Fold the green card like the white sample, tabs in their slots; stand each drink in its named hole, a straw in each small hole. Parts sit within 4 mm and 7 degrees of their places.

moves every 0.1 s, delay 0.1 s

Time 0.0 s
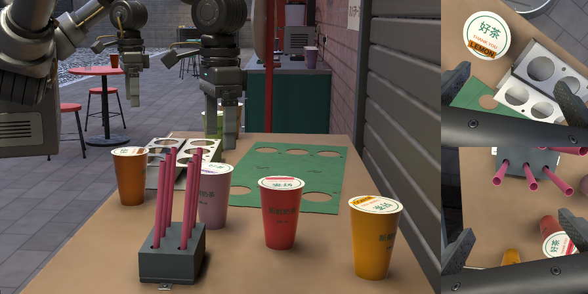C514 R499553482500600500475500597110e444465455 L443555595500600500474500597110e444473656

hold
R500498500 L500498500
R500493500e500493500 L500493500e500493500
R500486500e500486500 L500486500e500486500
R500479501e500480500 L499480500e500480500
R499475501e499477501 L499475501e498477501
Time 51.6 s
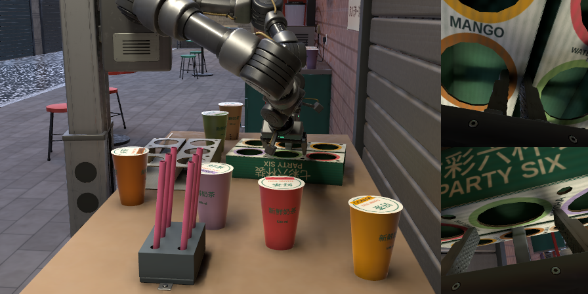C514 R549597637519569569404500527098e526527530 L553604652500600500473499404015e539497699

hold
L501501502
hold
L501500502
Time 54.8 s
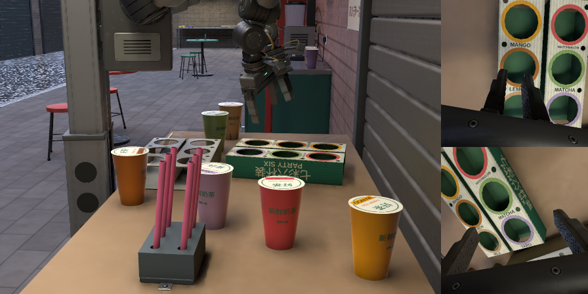C514 R532565613523593527446535423098e539448565 L556565669533593484457500410020e535466732

hold
hold
L499499500
L498499501
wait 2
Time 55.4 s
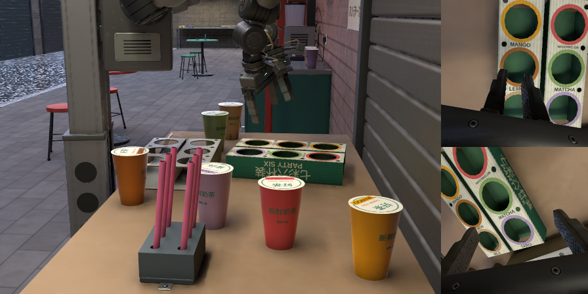C514 R532565613523593527446535423098e539448564 L555565670533593484457500410020e535466732

L500500500
hold
R501500492498498500512
R507502483498494496500e498510469
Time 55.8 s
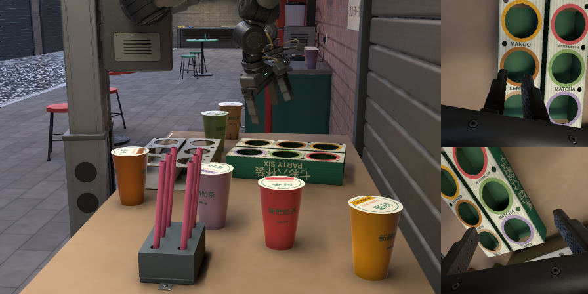C514 R531565613523594527447535423098e539448564 L555565670533593484457500410020e535466732

R514502470498488491500e492521440
R520504456497483488500e481533412
R522504446495481487500e465542396
R521505442495480486500
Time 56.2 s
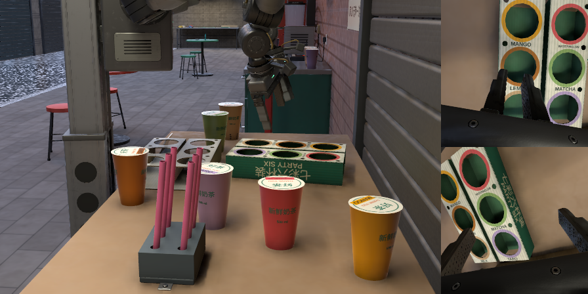C514 R539566597530591528469537412110e531459533 L555565670533593484457500410020e535466732

R519505443495479486500
R516505441494478485500
R512505439494478485500e414545431
R507505435494477484500e400553439
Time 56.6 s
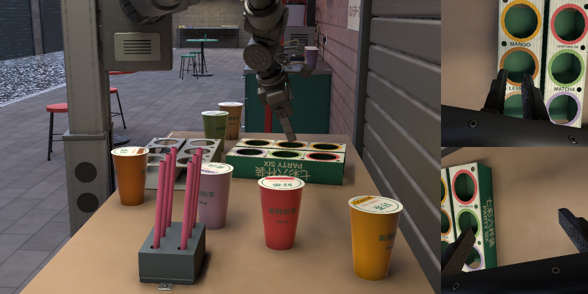C514 R545568577538587531499534406110e511472506 L555565670533593484457500410020e535466732

R501506432495477484500e396553455
R493506430494477484500e402543472
R488506432494478485500e414530485
R483505434494478485500e426515494
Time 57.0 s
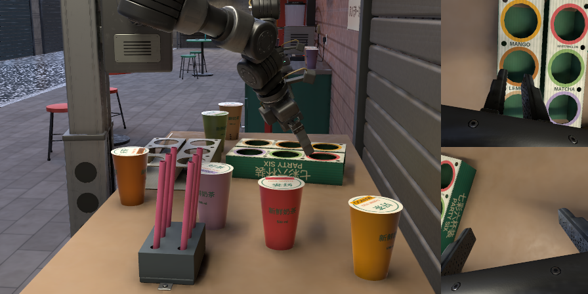C514 R543570546546580539539521410110e463494486 L555564669534593484457500410020e535466732

R480507434494478485500e437510500
R480508440494480486500e455505502
R482510446495482487500e470503503
R485515460496487491500e484502502
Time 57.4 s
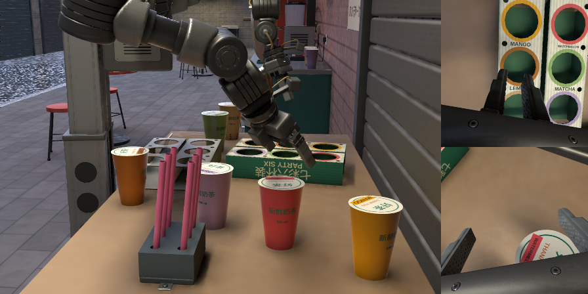C514 R536573524549575545562507422110e446497486 L555565670533593484457500410020e535466732

R490517476498492494500e495500501
R494513490498496498500e500501500
hold
hold
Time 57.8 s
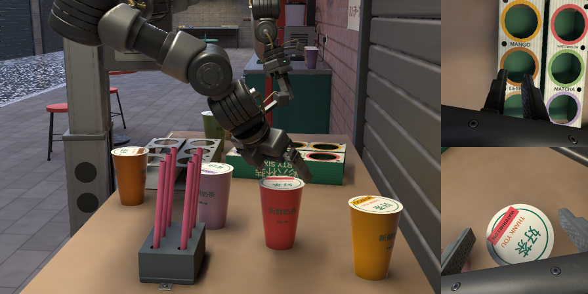C514 R532578515549573548570500429110e442497487 L555565669533593484457500410020e535466732

R500500501500500500500
hold
hold
hold
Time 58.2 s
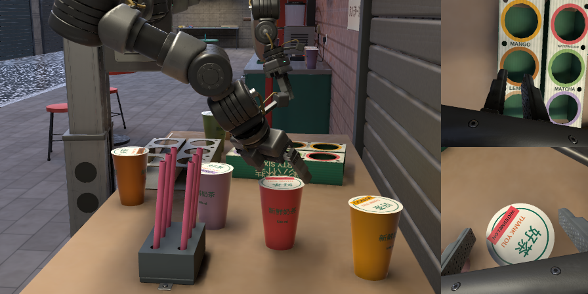C514 R532579515549573548570500429110e442497487 L555565669533593484457500410020e535466732

R501503501
R501505501
R501506501
R500506501
R501506501500500501500
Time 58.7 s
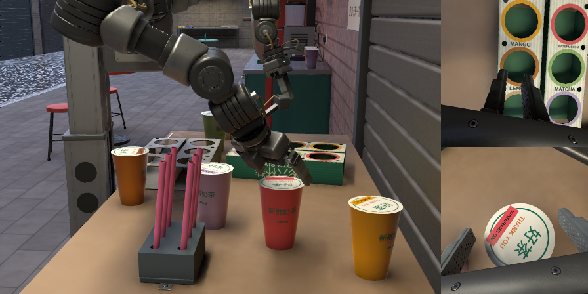C514 R533580515549573548570500429110e444497487 L555565670533593484457500410020e535466732

R501506501
R500506501e507495499
R500506500
R500506500
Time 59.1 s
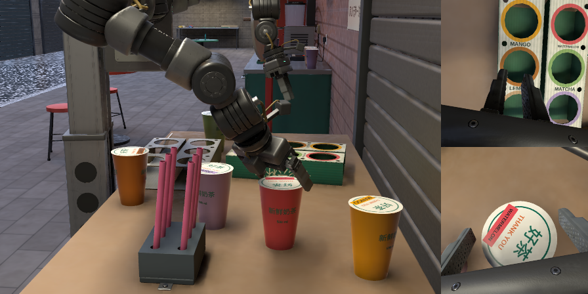C514 R533583516548573548570500429110e446496486 L555565670533593484457500410020e535466732

R500506500
R500506500
R500506500
R500506500e507497499
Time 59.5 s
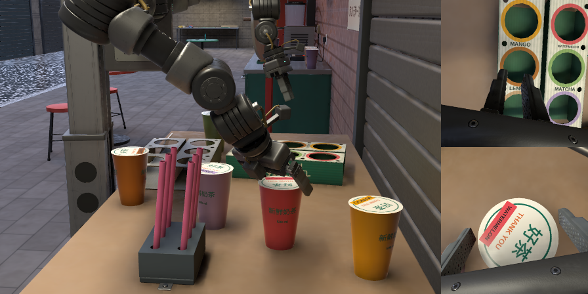C514 R533586516548573548570500429110e448496486 L555565670533593484457500410020e535466732

hold
hold
hold
hold
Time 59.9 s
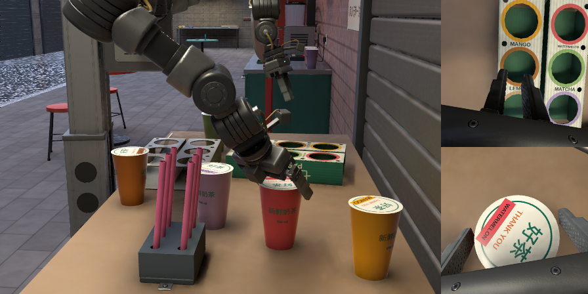C514 R533587516548573548570500429110e449495486 L555565670533593484457500410020e535466732

R500500501500500500480
hold
hold
hold
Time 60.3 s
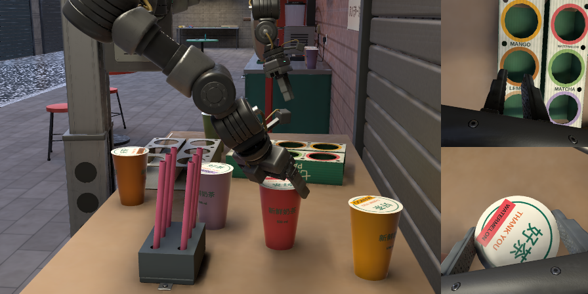C514 R533587516548573548570500429093e449495486 L555565669533593484457500410020e535466732

R499497500
R499486500500500500497
R501473501
R502460505
R504456513
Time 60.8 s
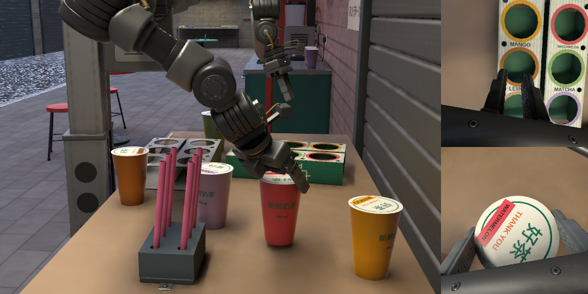C514 R533581516548573548570501429093e445494486 L555565669533593484457500410020e535466732

R510463529
R516477543e511502499
R520487553
R521491555
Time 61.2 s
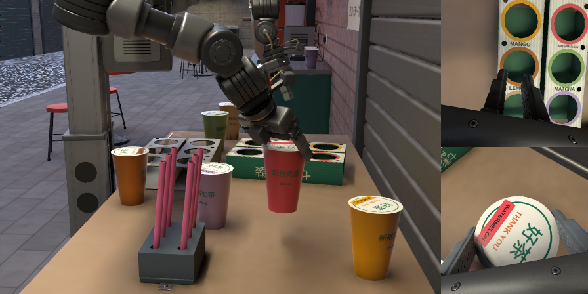C514 R538568528548573548570500429093e448494486 L555565669533593484457500410020e535466732

R520493555
R520493556
R520493556
R520493556
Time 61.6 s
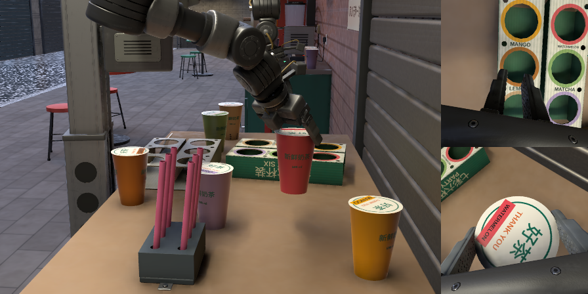C514 R545566547548573548570500429093e461493486 L555565669533593484457500410020e535466732

R520493555
R520493555e561494516
R520493555e563491522
R520493555
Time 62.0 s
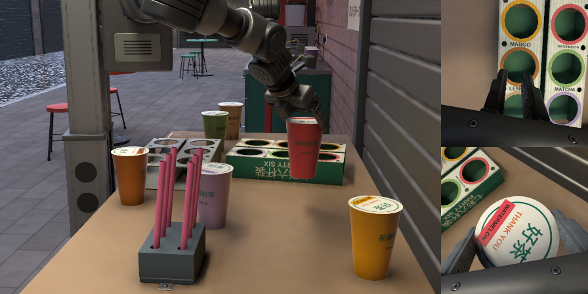C514 R554565570548573548570501429093e484492490 L555565669533593484457500410020e535466732

R519493555
R520493556
R520493556500500499500
R520494555e554490546
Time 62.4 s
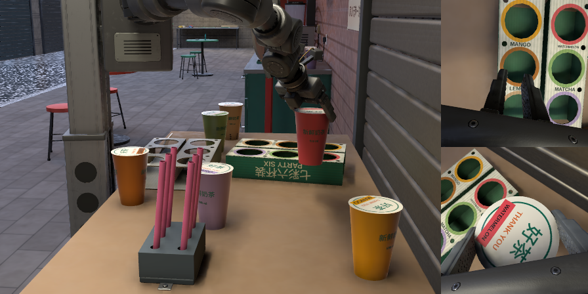C514 R562562592548573548570501429093e509489502 L555565669533593484457500410020e535466732

R519494554e550489549
R520494555
R519497553
R517500548
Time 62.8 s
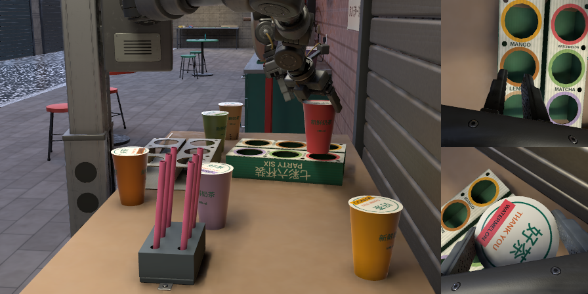C514 R571561614548573548570500429093e530486522 L555565670533593484457500410020e535466732

R512508535
R507513521
R502509508
hold
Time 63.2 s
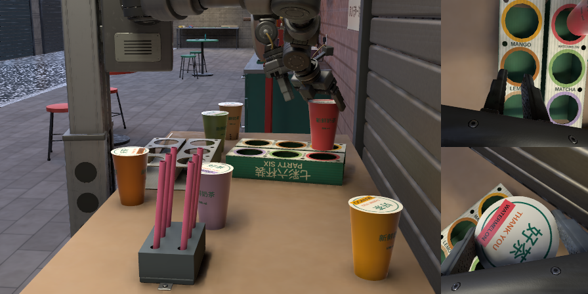C514 R577565630548573548570500429093e540489538 L555565670533593484457500410020e535466732

hold
hold
hold
R500499500
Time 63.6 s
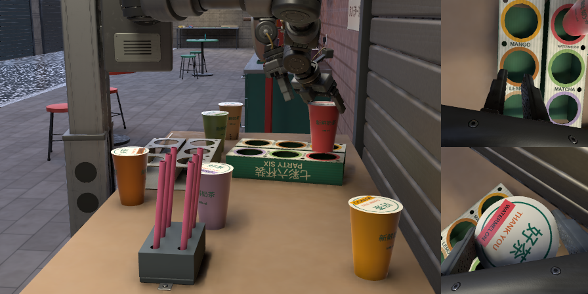C514 R577565630549573548570500429093e540489537 L555565669533593484457500410020e535466732

R500501499
R500510499
R500521500500500499500
R500530500501500498500e499525501 Le500499500
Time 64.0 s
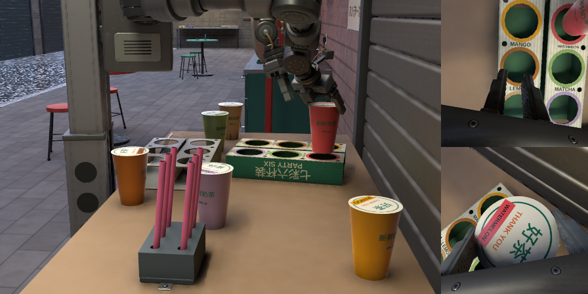C514 R577567630549573548570500429093e540490537 L555565670533593484457500410020e535466732

R500533500
R500531499501500499500
R499525500
R498518500
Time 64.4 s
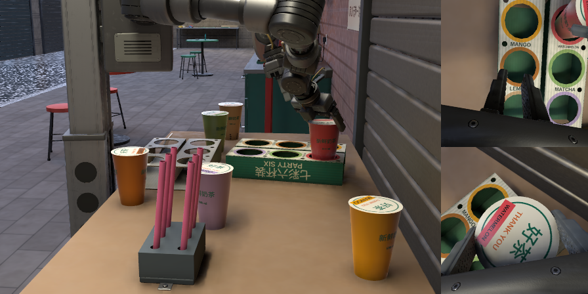C514 R578581630550571549570499429093e539503538 L555565670533593484457500410020e535466732

R498513500
R499507500
hold
hold
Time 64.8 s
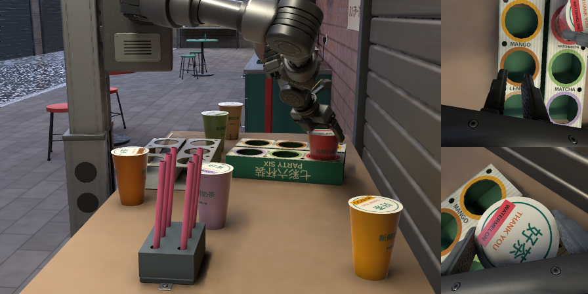C514 R577586630550571549570499429093e538506538 L555565670533593484457500410020e535466732

R499500500500500500511
hold
hold
hold
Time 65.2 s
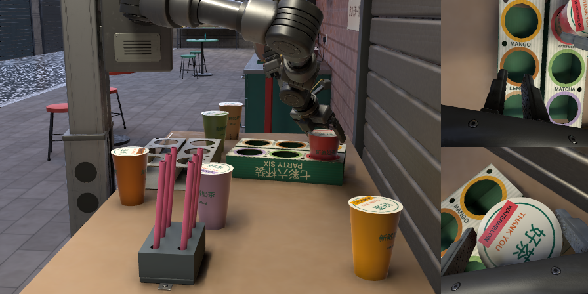C514 R577586630550571549570500429104e538506538 L555565670533593484457500410020e535466732

R500498500 L500499502
R500487500 L500497511500499499500
R500474499 L501494524500497498500
R500458497500501500500e502466494 L502491540499495496500
R500449490500502500500 L502488551499494495500
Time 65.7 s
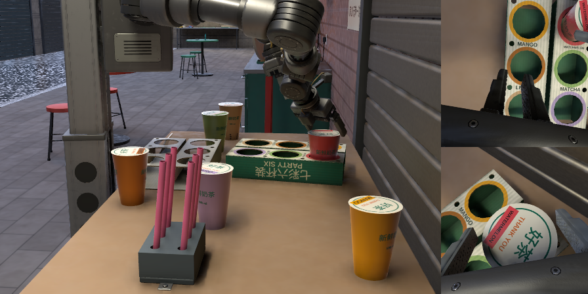C514 R577577629550571549570500429104e539499537 L556563678536592485460501408020e532465740

R499455472500505500500 L502486559499493495500
R499468452500508500500 L502485563499492495500e466494559
R499485436500511501500 L502484564499491495500e460495560
R499496431500512501500 L502484562499491495500e456499557
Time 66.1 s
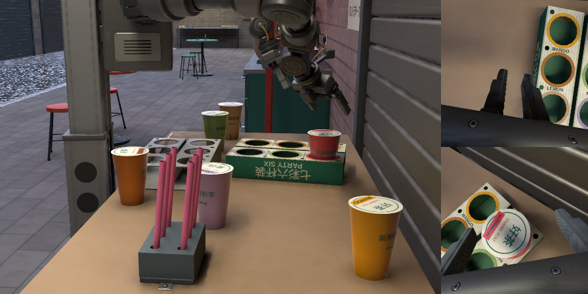C514 R577563613555571544563500422104e531489523 L557557703544589488470501404020e519463764

R499501428500512500500 L502485564499492495500e450503557
R498502430500511500500 L502485564499492494500e447510553
R498501430499512500500 L502485565499492494500e444519550
R498502429499512501500 L502485565499491494500
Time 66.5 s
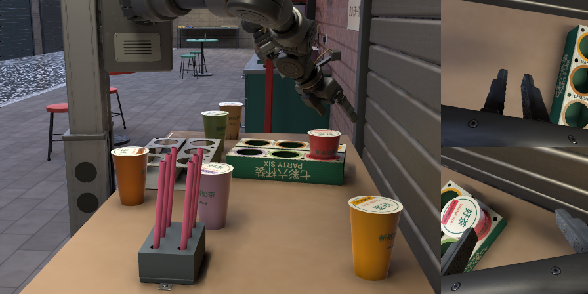C514 R576563588560571536551500414104e517489509 L558552725551585491480501402020e504465781

R499502429500512501500 L502485564499491495500
R499502429500512500500 L503485563499492495500
R498502428500512500500 L503486559499493495500
R498502428500512500500 L502488552500493495500
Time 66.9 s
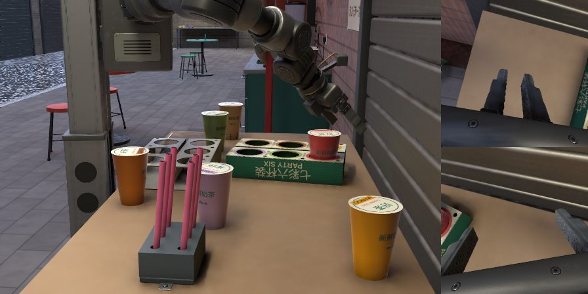C514 R575564556565572524534500406104e492491493 L559545753559581496493500400020e476475799

R499501430500512501500 L501491539500495497500
R499502429499512501500 L501493527500496498500
R499502429499512500500 L501496514
R498502429500512500500
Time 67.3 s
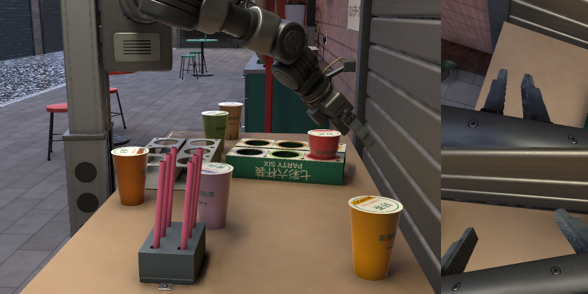C514 R574565527568572513518500402104e476492488 L559542766561579499498500400020e467478802

R498502430500512500500
R498501428500512500500
R498501428499512500500
R497505432499512501500
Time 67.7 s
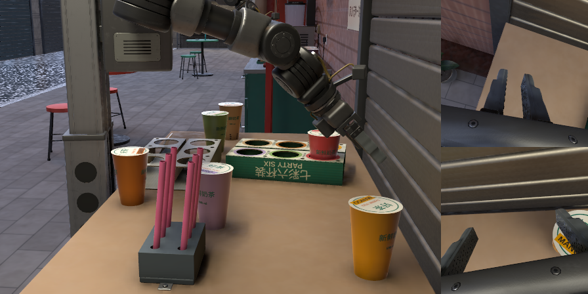C514 R573565502569572503504501400104e469492487 L559542766562579499498500400020e467478802

R498518445500510501500
R499531459500508500500
R499533477
R500527489499502500500
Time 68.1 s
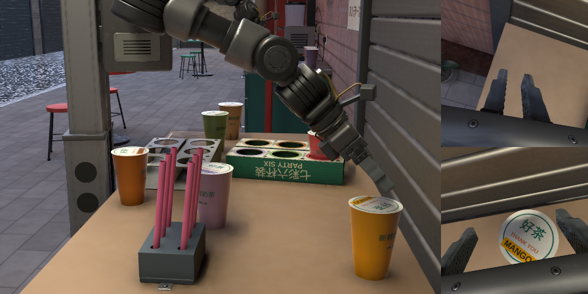C514 R572573481568573495491501400104e469493487 L559542766561579499498500400020e467478802

R500514498
hold
hold
R500500500 L500500500
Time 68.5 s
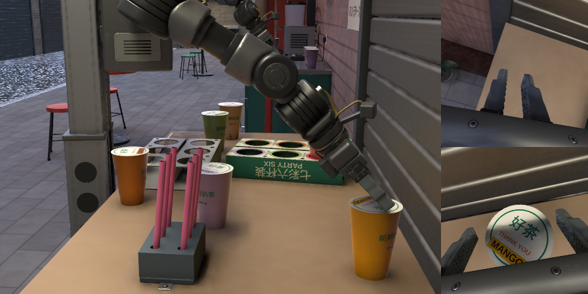C514 R572579480568573494491500400104e472494487 L559542766561579499498500400020e467478802

hold
hold
hold
L500500500
hold
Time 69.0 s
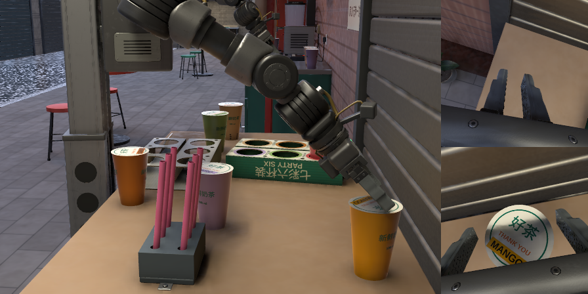C514 R572579480568573494491500400104e472494487 L560542766561579499498500400020e467478802

hold
R500500500500500500506
R500502500
R500505501 L500500500
R500506501
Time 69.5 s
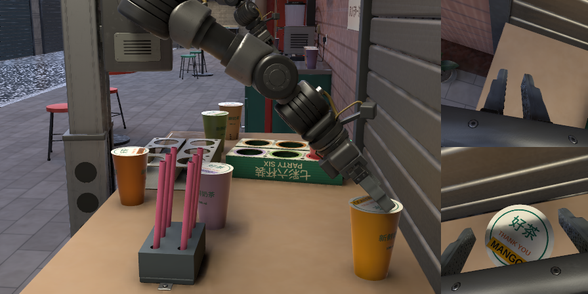C514 R572580480568573494491500400110e472494487 L560542766561579499498500400020e468478802

R500506500
R500506500
R500506500
R500506500 L500500500
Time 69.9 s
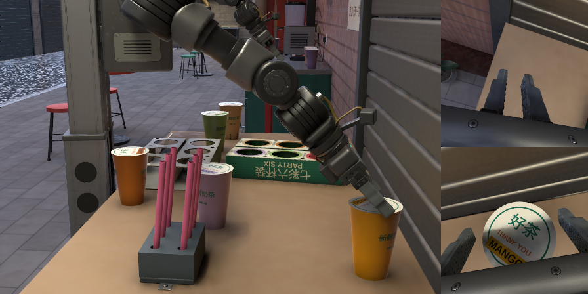C514 R573582480568573494491500400110e473495488 L560542765561579499498500400020e468478802

R500506500
R500506501
R500506500
R500506500
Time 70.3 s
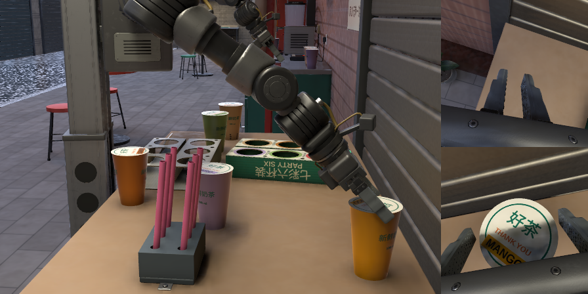C514 R573585480568573494491500400110e475496488 L560542765561579499498500400020e468478802

R500506500
R500505500
hold
hold
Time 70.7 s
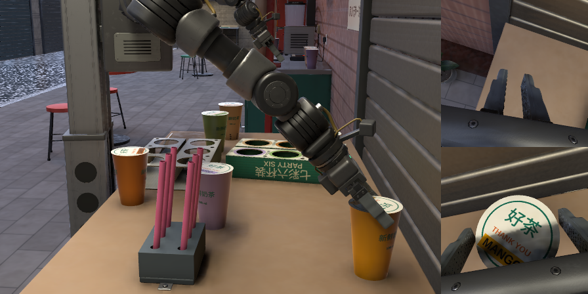C514 R573587480568573494491500400110e476496488 L560542765561579499498500400020e468478802

hold
R500500500501500500480
hold
R500500500500500500500
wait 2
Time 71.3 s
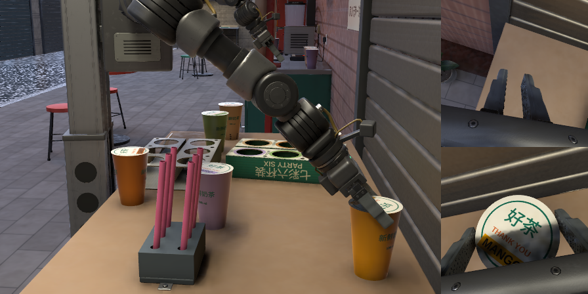C514 R573587480568573494491500400092e476496488 L560542765561579499498500400020e468478802

hold
R499493500
R499481500500500500497
R501465503
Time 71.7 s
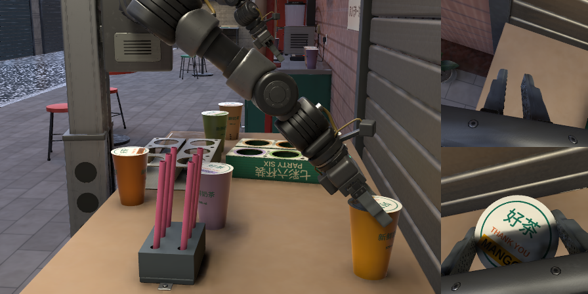C514 R572586480568573494491500400093e476496488 L560542765561579499498500400020e468478802

R500453508500499500500
R501455522500497500500
R502464539500494499500
R504476554500492499500
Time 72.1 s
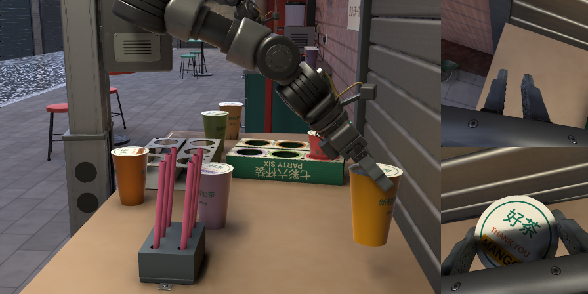C514 R573570485568574495493500400093e469493487 L560542765562579499498500400020e468478802

R505482559500492500500
R505485562500491500500
R504486563501491500500
R503486562501491500500
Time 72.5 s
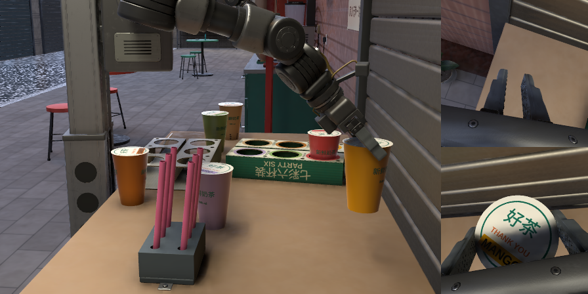C514 R575563512568573504506500400093e472492487 L560542765561579499498500400020e468478802

R503486562500491500500
R504486561500491499500e528496507
R504487561500491499500
R504485561500491500500
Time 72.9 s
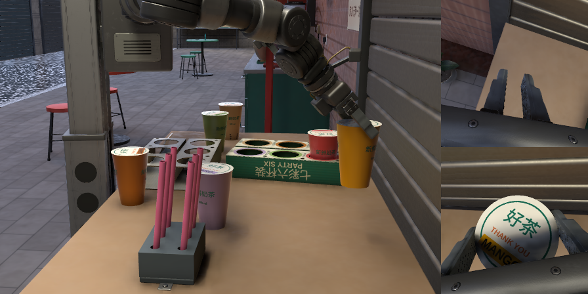C514 R577558536567573512518500402093e483491490 L560542765561579499498500400020e468478802

R502487561500491500500
R503486561501491500500
R503486561501492500500
R504486561500492500500
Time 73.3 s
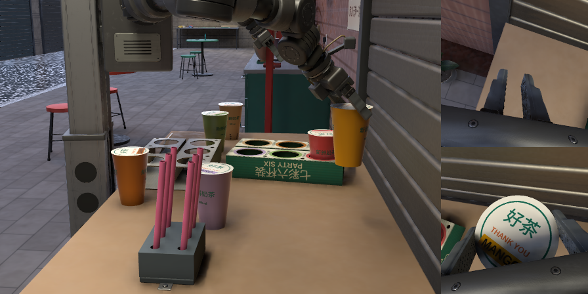C514 R578554557565573520528501404093e494490494 L560542765561579499498500400020e468478802

R503486562500491500500e546489527
R503486560500491500500e543487530
R502486560500491499500e542487533
R502488561500491499500e541487537
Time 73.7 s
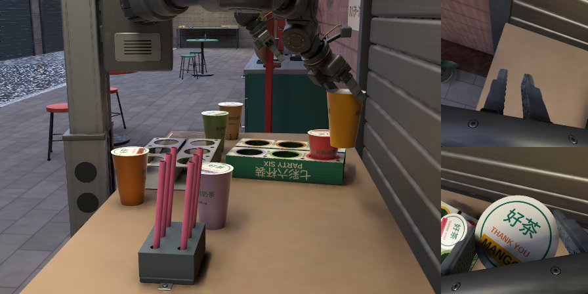C514 R580548585562573528541500409093e516485508 L560542765561579499498500400020e468478802

R503489561501491500500
R503491560500492500500
R503493561500492500500
R502495562500491499500
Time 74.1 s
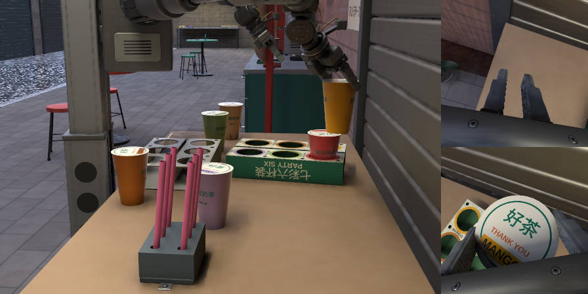C514 R581545606559573534550500413093e528482520 L560542765561579499498500400020e468478802

R502497562500491500500e528495547
R502499561500491500500e526498549
R502500561500491500500e522500548
R502505560501491500500e520506548
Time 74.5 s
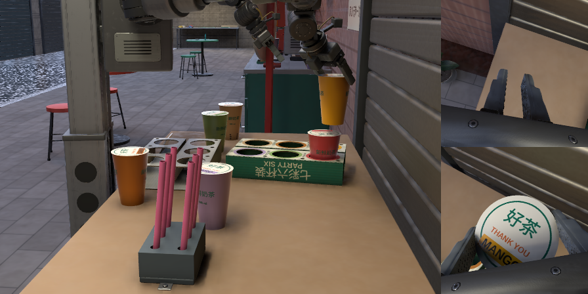C514 R583545634553574542562500421093e542481544 L560542766561579499498500400020e468478802

R502511558501492500500e517511547
R502523548500493499500e513518540
R501536535500495499500
R500541522500497500500
